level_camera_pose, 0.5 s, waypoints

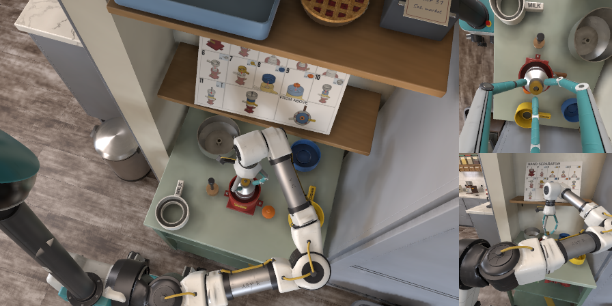R 52 1251 405, 0 100 0, 63 0 78, 44, tips 0 -28 200, 25 14 199, -25 14 200. Base. Camera 1474, 0 93 38, 100 0 0
R513813351500600500563500578044t500500500i500500500m500500500 B500500500

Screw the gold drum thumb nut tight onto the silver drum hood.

R513813351500600500487500599044
